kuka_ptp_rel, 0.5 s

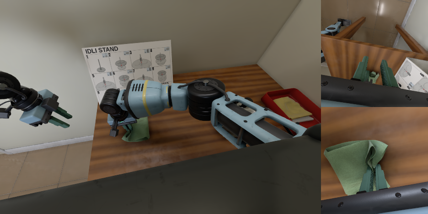R joints 92 -7 -98 66 75 -83 77, 459 80 14, 0 -8 -100, 3 100 -8, 7. L joints 130 58 -125 105 -72 61 125, 467 296 143, 0 -26 -97, 100 -4 1, 30. Torso joints 459. Base. Camera 153 -14 566, 58 -12 -80, -20 -98 0

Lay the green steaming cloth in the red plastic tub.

R: PTP_REL {A1 1.79, A2 2.06, A3 1.71, A4 4.41, A5 0.61, A6 -1.72, A7 1.52}
R: GRIP(6.2)
L: PTP_REL {A1 0.00, A2 0.07, A3 -0.03, A4 0.09, A5 -0.05, A6 -0.03, A7 0.03}
